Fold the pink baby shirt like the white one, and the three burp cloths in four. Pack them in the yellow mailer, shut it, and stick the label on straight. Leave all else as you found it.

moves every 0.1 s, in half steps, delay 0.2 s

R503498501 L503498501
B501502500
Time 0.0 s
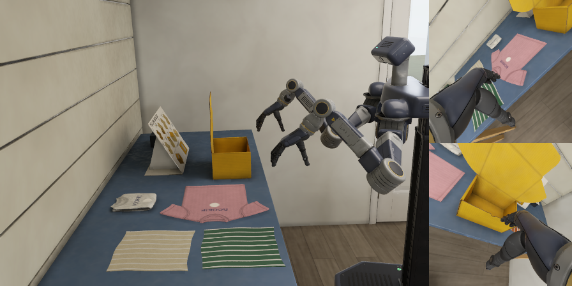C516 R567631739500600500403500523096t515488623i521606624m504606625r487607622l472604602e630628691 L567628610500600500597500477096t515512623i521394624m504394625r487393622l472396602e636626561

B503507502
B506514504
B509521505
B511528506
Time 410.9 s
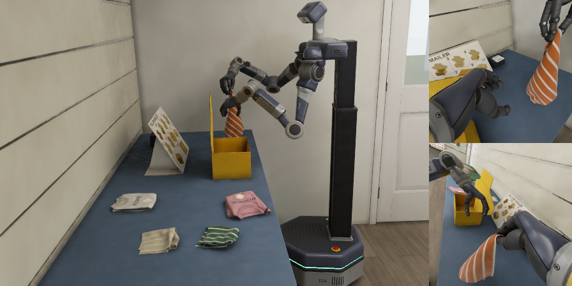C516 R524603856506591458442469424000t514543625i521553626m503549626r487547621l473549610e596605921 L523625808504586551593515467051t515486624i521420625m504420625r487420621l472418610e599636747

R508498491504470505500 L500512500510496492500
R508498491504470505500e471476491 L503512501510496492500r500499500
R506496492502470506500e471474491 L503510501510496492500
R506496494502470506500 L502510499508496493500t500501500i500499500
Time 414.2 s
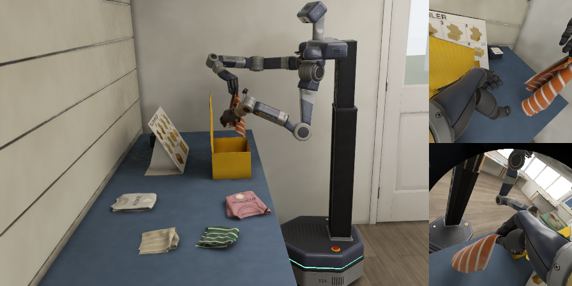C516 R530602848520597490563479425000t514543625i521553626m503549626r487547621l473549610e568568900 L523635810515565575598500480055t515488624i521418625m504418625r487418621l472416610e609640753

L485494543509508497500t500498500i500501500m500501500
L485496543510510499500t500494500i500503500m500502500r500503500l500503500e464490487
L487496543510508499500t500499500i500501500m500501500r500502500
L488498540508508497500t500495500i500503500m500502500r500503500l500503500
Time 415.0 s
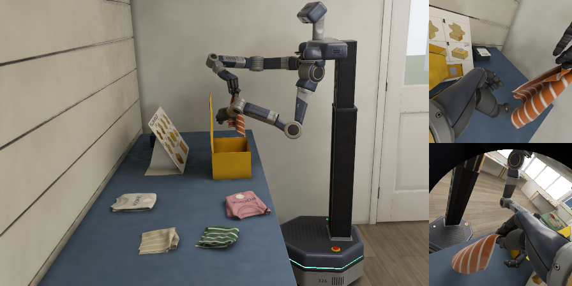C516 R530602848520597490563479425000t514543625i521553626m503549626r487547621l473549610e568568900 L517634826527555579595499468043t515481624i521424625m504422625r487423621l472422610e595636751

L493504542508508499500r500503500
L495504540508508497500t500501500i500501500m500501500r500502500
L498502524t500495499i500503499m500500499
L500500506t500501500i499500500m500502500
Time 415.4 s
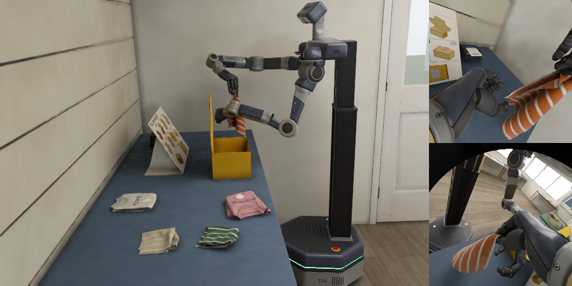C516 R530602848520597490563479425000t514543625i521553626m503549626r487547621l473549610e568568901 L515634836534549581592500461036t515478624i521428625m504426625r487427621l472425610e589634753

L502498499501500502500t500501500
Li500499501
hold
hold
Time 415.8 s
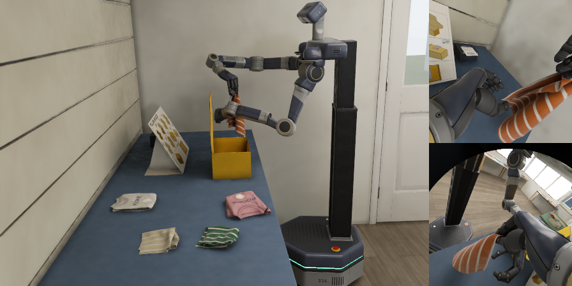C516 R530602848520597490563479425000t514543625i521553626m503549626r487547621l473549610e568568901 L515634838535547581592501460035t515478624i520428625m504428625r488427621l472425610e589633754

hold
hold
hold
R503498501501498502500
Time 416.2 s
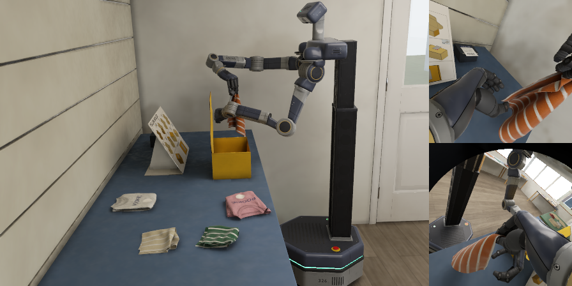C516 R530602848520597490563479425000t514543625i521553626m503549626r487547621l473549610e568568901 L515634838535547581592501460035t515478624i521428626m504428625r488427621l472425610e589633754

hold
R504500499500500500500 L504502505r500501500l500501500
R504500499 L508510512
L511518519t500499500i500501499m500501500r500501500l500502500
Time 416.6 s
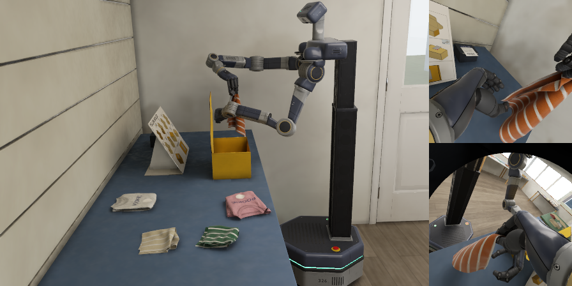C516 R530602848520598490564480426000t514543625i521553626m503549626r487547621l473549610e568568900 L515635838535547581592501460035t515478624i521428626m504428625r488427621l472425610e589633754

L512518523
L512518523i500502500r500501500
L512518521t500495500i500504500m500501500
L510514516t500499500i500499500
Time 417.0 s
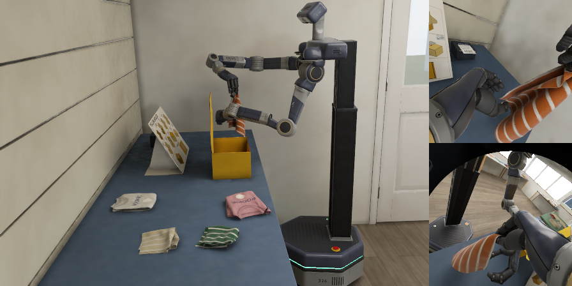C516 R530602848520597490563479426000t514543625i521553626m503549626r487547621l473549610e568568900 L517639843535547581592501460033t515477624i521429625m504429625r488428621l472427610e591634756

L507506508i500499500
hold
hold
Lr500503500l500503500
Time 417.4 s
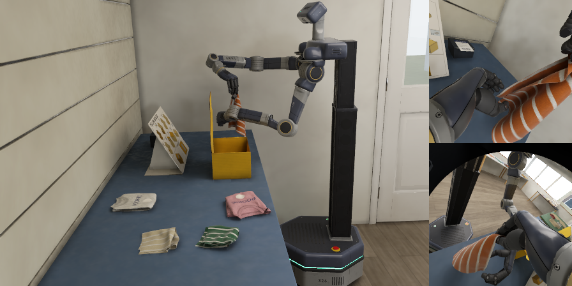C516 R530602848520597490563479426000t514543625i521553626m503549626r487547621l473549610e568568900 L518641845535547581592501460032t515476624i521429625m504430625r488429621l472427610e591635756

Lt500495500i500502500m500501500
Lt500499500i500501500
Lt500495499i500503499m500502499
Lt500499500i500501500m500501500
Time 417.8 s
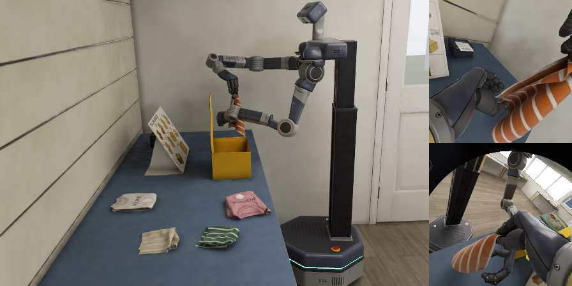C516 R530602848520597490563479426000t514543625i521553626m503549626r487547621l473549610e568568900 L518641845535547581592501460026t515473624i521432625m504431625r488432621l472430610e591635756

Lt500495499i500503500m500501500
Lt501491498i500504499m500502499
Lt500501500i500499500m500500501
Lt500499500i500501500m500501500r500503500l500503500
Lt499506502i500497501m500499501
Lt500499500i500501500m500500499
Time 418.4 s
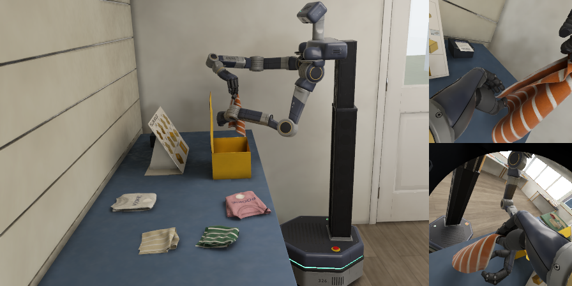C516 R530602848520597490563479426000t514543625i521553626m503549626r487547621l473549610e568568900 L518641845535547581592501460021t515469623i521433625m504432625r488432621l472430610e591635756

Lt500502501i500501500m500502500
Lt500498500m500501500
Lt500494499i500503500m500502500
Lt500499500i500499500m499500500
Lt500496499i500502500m500502500
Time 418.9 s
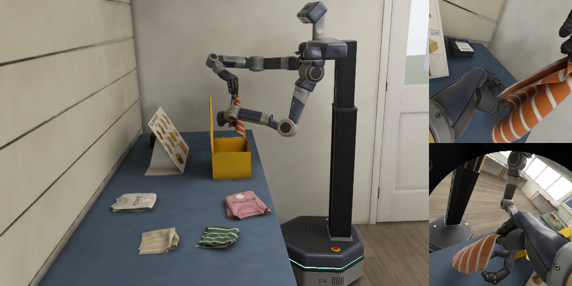C516 R530602848520597490563479426000t514543625i521553626m503549626r487547621l473549610e568568900 L518641845535547581592501460020t515469624i521434625m504433625r488435621l472432610e591635756

Lt500503501i500501500r500502500l501503500
Lt500499500m500501500
Lt500502501i500501500m500502500
Lt500499500m500501500r500501500
Lt501494498i500503499m500502499
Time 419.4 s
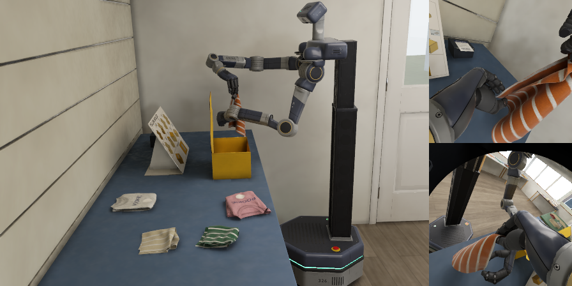C516 R530602848520597490563479426000t514543625i521553626m503549626r487547621l473549610e568568900 L518641845535547581592501460018t515468624i521436625m504435625r488436621l473435610e591635756

Lt500499500i500499500m501500500
Lt500497499i500501500m500501500r500503500l500502500
Lt499501501i500502501m500503501
Lm500504501
Li500499500m500499500
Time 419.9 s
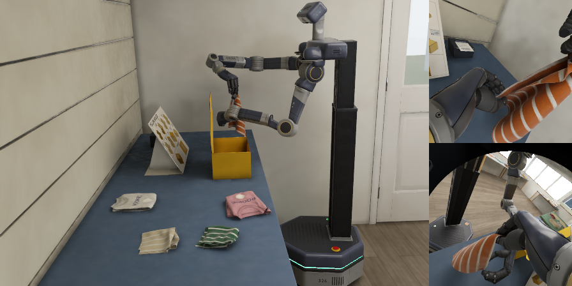C516 R530602848520597490563479426000t514543625i521553626m503549626r487547621l473549610e568568900 L518641845535547581592501460013t515465623i521437625m504437625r488438621l473436610e591635756

Lt501494499i500503499m500501499r500504500l500504500
Lt500499500i500502500m500502500l500505500
Lt501496499i500505500m500504500r500505500l500505500
Lt500501501m500504500r500500501l500500499
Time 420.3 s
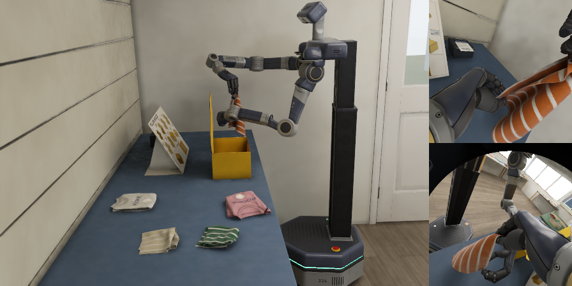C516 R530602848520597490563479426000t514543625i521553626m503549626r487547621l473549610e568568900 L518641845535547581592501460009t515463624i521440625m504438625r488442621l473439610e591635756

Lt500498499i500501499m500500499r500502500l500501500
Lt500493498i500503499m500501499l500502500
Lt501488496i500505498m500502499r500503500
hold
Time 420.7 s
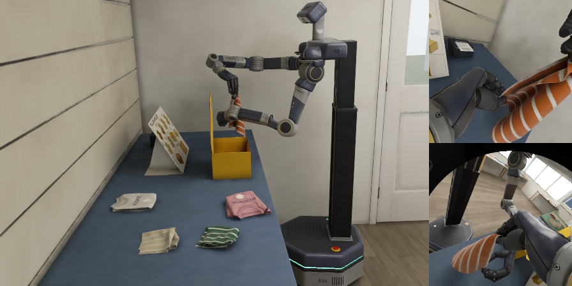C516 R530602848520597490563479426000t514543625i521553626m503549626r487547621l473549610e568568900 L518641845535547581592501460004t516462623i521443625m504442625r488444622l473442609e591635756

hold
hold
hold
hold
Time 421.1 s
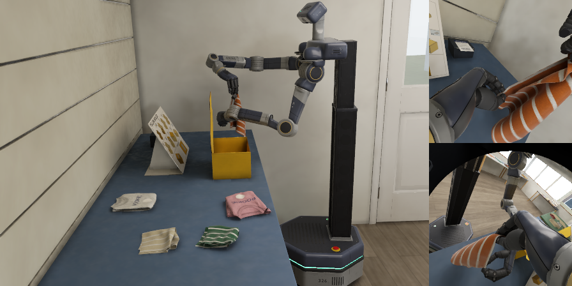C516 R530602848520597490563479426000t514543625i521553626m503549626r487547621l473549610e568568900 L518641845535547581592501460000t516457622i521444624m504443624r488447622l473444609e591635756

hold
hold
hold
hold
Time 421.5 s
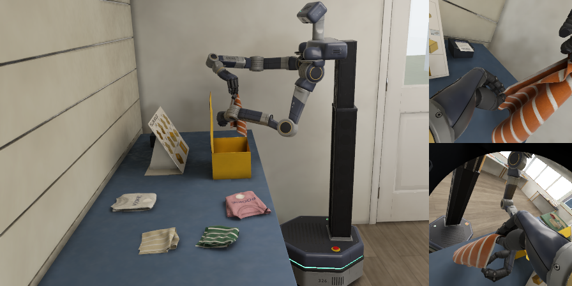C516 R530602848520597490563479426000t514543625i521553626m503549626r487547621l473549610e568568900 L518641845535547581592501460000t515457622i521444625m504444624r488447622l473444609e591635756

L501498497
L499496490
L497494484
L499494484
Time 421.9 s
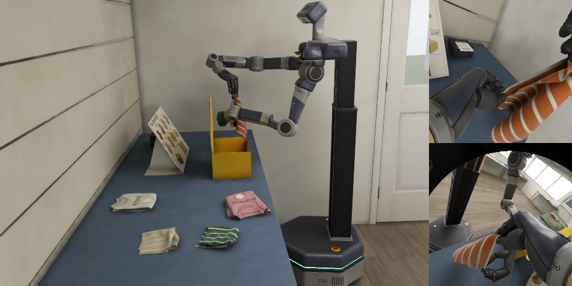C516 R530602848520597490564479426000t514543625i521553626m503549626r487547621l473549610e568568900 L518641845535547581592501460000t515456622i521444624m504444624r488447622l473444609e591635756

L499496485
hold
hold
hold
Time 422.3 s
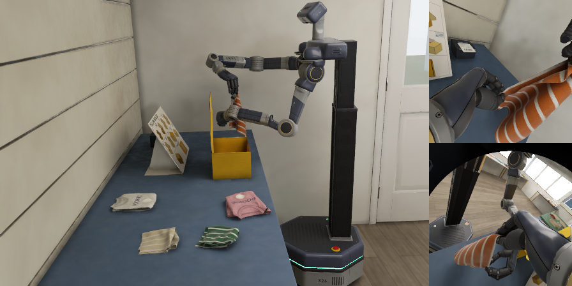C516 R530602848520597490563479426000t514543625i521553626m503549626r487547621l473549610e568568900 L517640842535547581592501460000t515456622i521444624m504443624r488447622l473444609e592635755

hold
hold
hold
hold
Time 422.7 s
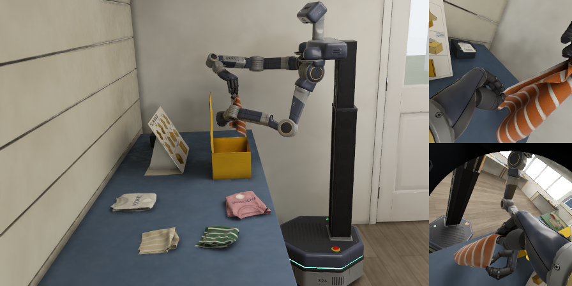C516 R530602848520597490563479426000t514543625i521553626m503549626r487547621l473549610e568568900 L517640842535547581592501460000t515456622i521444624m504443624r488447622l473444609e592635755

hold
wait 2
R502496506501512502500 L500496494494498502500
R498496511503526503500 L496494489489496504500
R496496514503532503500 L495492487485496505500
